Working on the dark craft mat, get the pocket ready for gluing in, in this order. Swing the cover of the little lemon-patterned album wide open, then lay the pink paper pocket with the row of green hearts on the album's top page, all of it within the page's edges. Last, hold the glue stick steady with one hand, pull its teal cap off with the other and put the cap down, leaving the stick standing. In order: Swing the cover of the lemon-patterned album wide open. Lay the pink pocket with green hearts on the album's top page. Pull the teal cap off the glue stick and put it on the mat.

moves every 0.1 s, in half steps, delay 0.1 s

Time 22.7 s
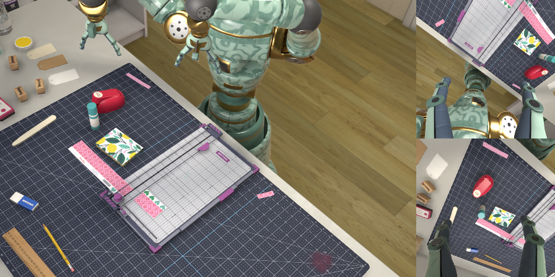C550 R441708498500600500598500480083t500451596i500549597e441678559 L503691466500600500402500520083t500550596i500451597e562664484

R503498503 L503498503
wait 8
L501502501t500499500i500501500
L496510499499506504500t500491499i500511497
L487522496499516507500t500488496i500512496
L473546493496530513500t500489494i500512493
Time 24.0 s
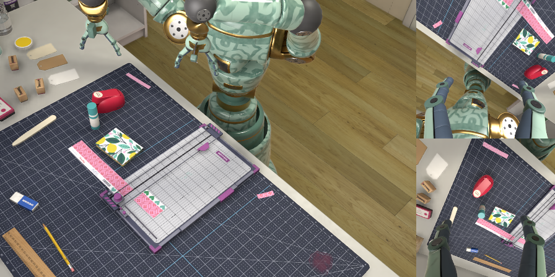C550 R441708498500600500598500480083t500451596i500549597e441678559 L501693466498600500403498525071t500542596i500460596e562665483

L457568490496544518500t500491492i500512490
L449582487496554524500t500488491i500511491
L442592486495560526500t500491497i500504500
L440594484495562526500t500487497i500517497e476560455
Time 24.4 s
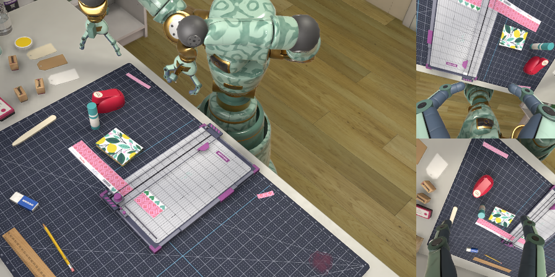C550 R441708498500600500598500480083t500451596i500549597e441678559 L492709463484599500418486555047t500530587i500473586e561671476

L440594484495562526500t500499498i500502498
L440594484495560528500t500500497
L440594484495560528500
L440594481493562527500
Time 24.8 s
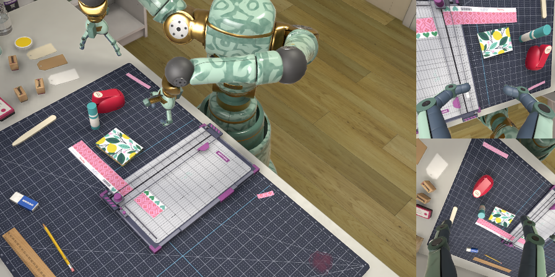C550 R441708498500600500598500480083t500451596i500549597e441678560 L476732459464593510461475589039t500526584i500476585e554691465

L442594483493562527500
L445588486493556524500
L452576487495550520500
L467552491496536516500
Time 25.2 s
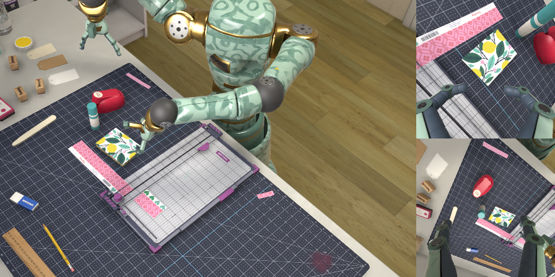C550 R441708498500600500598500480083t500451596i500549597e441678560 L463752455455586524506476597040t500526584i500475585e542712465

L482530496499522510500
L494514500499510504500
hold
hold
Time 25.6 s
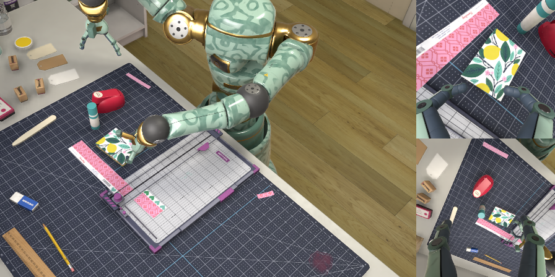C550 R441708498500600500598500480083t500451596i500549597e441678560 L460756454454584528517477596040t500526584i500475585e538717467

hold
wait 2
L506494503
hold
hold
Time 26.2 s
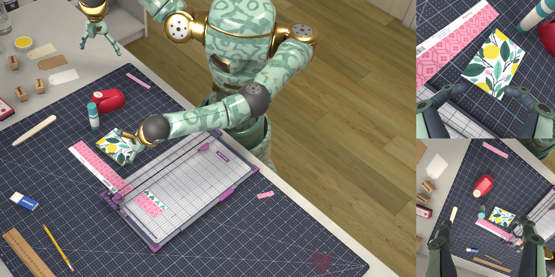C550 R441708498500600500598500480083t500451596i500549597e441678560 L460756454454584528517477596040t500526584i500475585e539717466

hold
L501506501
L501516501
L503524500
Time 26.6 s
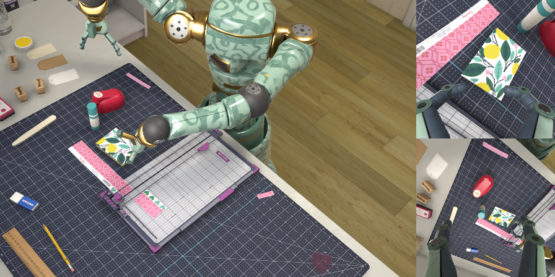C550 R441708498500600500598500480083t500450596i500549597e441678560 L460757454454584528517477596040t500526584i500475585e539717466

L504528498500502500500
L503526500
L501518501
L499508507
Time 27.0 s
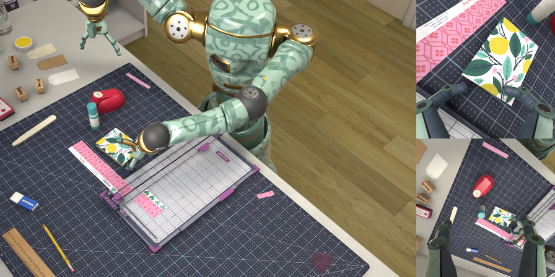C550 R441708498500600500598500480083t500450596i500549597e441678560 L460763454455584529518477596040t500526584i500475585e537721467

L497502509499500501500
L496498507
L496496507
L499492507
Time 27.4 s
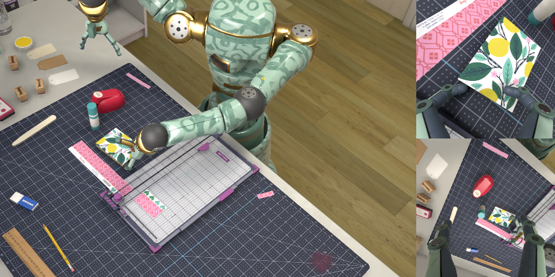C550 R441708498500600500598500480083t500451596i500549597e441678560 L458764455454584528518478596040t500526584i500475585e536721468

L502486504
L503478506
L504472507
L506468511497500500500
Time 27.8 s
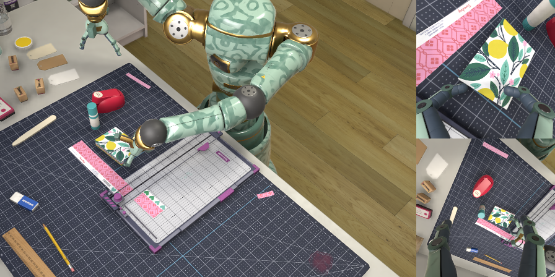C550 R441708498500600500598500480083t500451596i500549597e441678560 L458760456454584528518478596040t500526584i500475585e536720468

L510466515493500502500
L515468520489504503500
L516468521486508503500e524466490
L520470525485508505500
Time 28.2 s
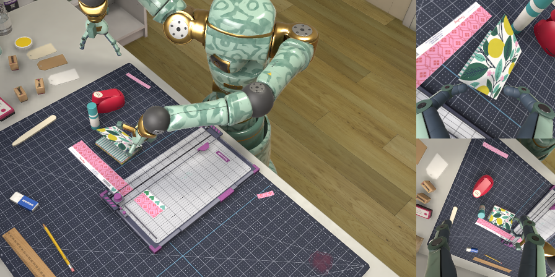C550 R441708498500600500598500480083t500451596i500549597e441678560 L460753459454586523521486597040t500526584i500475585e542712465

L523474531483508503500
L528482535479510505500
L532488539475510506500
L533496540472508509500
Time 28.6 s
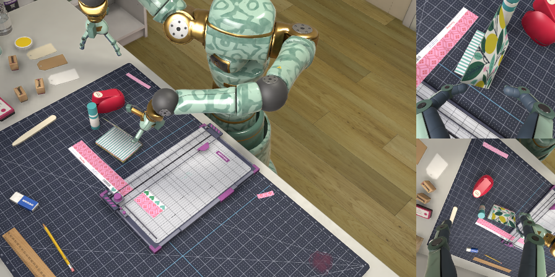C550 R441708498500600500598500480083t500451596i500549597e441678560 L465749465452587514527499596040t500526584i500475585e548706463

L533504543469508509500
L532514542466506506500
L528520538468500502500e491446524
L508518521476496488500e465462530
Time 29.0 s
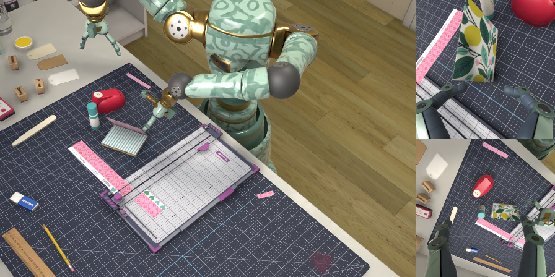C550 R441708498500600500598500480083t500451596i500549597e441678560 L472752474448585493530527591040t500526584i500475585e552692465

R501498501 L490516502484492473500
L494524503489490468500
L510532513494490466500
L519532518495490468500
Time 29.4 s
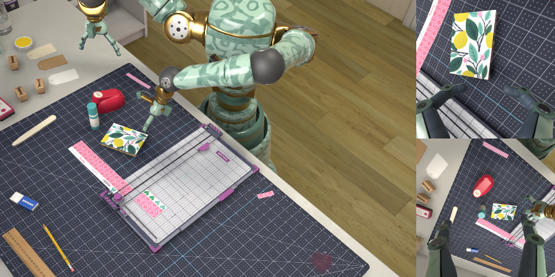C550 R440708498500600500598500480083t500451596i500549597e441678559 L471757475466592482531529591040t500526584i500475585e544691470

L517528519495492473500
L516518518494492475500e471516513
L517508519494492477500e478516509
L516488518501496484500e492506503
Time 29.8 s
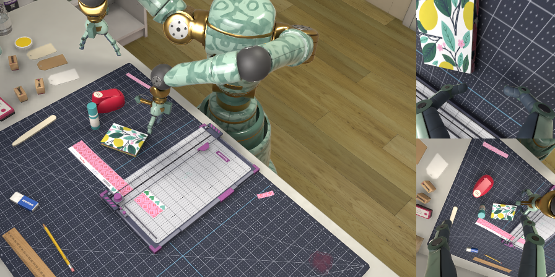C550 R441708498500600500598500480083t500451596i500549597e441678559 L476762479489597476530526592040t500526584i500475585e536693474

L512468514508500491500e507498496
L509458508e513490495
L506456503e511484500
L501458501e507482504
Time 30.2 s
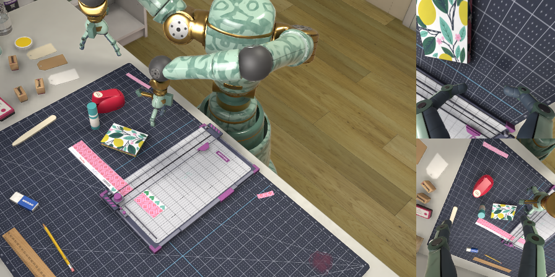C550 R441708498500600500598500480083t500451596i500549597e441678559 L477754481493598480531521593040t500526584i500475585e538691474

L501464501
L501478501
hold
hold
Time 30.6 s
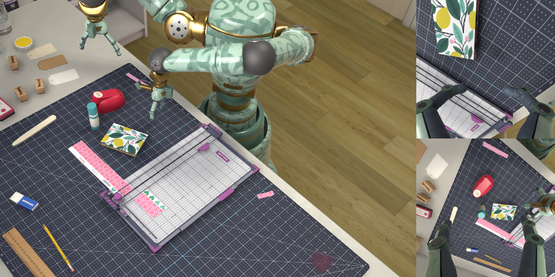C550 R441708498500600500598500480083t500451596i500549597e441678559 L477750481493598480531521593040t500526584i500475585e539689474

hold
hold
hold
L503500500
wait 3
L496506510513500507500
L490516519527500512500
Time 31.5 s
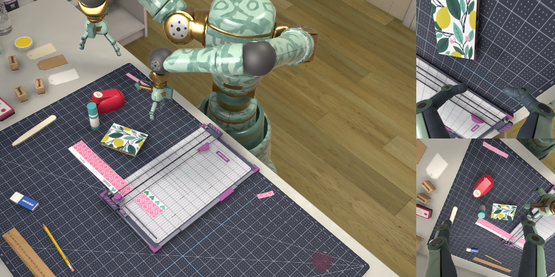C550 R441708498500600500598500480083t500450596i500549597e441678559 L477751482491598484531518593040t500526584i500475585e539690473

L486522526540500516500
L481528532547500520500
L479530533549500522500
L479530530547500520500
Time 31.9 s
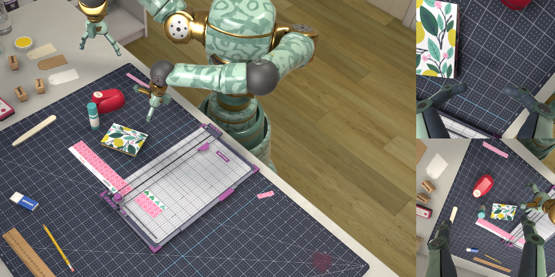C550 R441708498500600500598500480083t500450596i500549597e441678559 L473756487480597512530494595040t500526584i500475585e541698468

L486530520533500515500
L495528509516500507500
L500520497506500503500
L501512484
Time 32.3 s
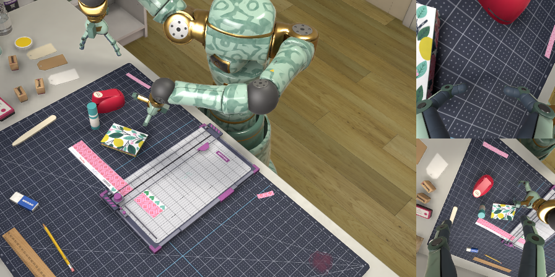C550 R441708498500600500598500480083t500451596i500549597e441678559 L470763490471590532531477592040t500526584i500475585e543712464

L502506474
L502500474
L502498474
L502498474
